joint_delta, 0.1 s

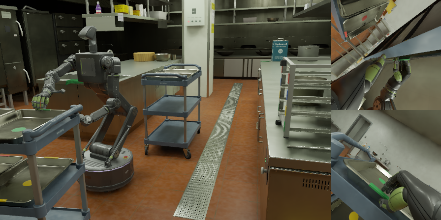R joints 72 -11 -84 41 9 -18 66, 688 204 884, 51 35 -79, 64 46 62, 18, tips 15 26 124, 21 58 126, 4 60 126, -12 61 121, -28 63 109. L joints 8 7 -2 74 151 -45 41, 556 185 868, 37 -20 90, -80 43 43, 28, tips 55 -104 75, 26 -140 101, 5 -153 102, -18 -145 97, -40 -122 85. Torso joints 351. Base. Camera 1691 1741 1314, -82 -52 -26, -53 85 -2

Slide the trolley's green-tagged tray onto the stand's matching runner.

R500499500499500500500495t500500500i500494500m500494500r500495500l500495500 L508501501490500497501501i501496495m500500500r500501500l500500500 B500500500
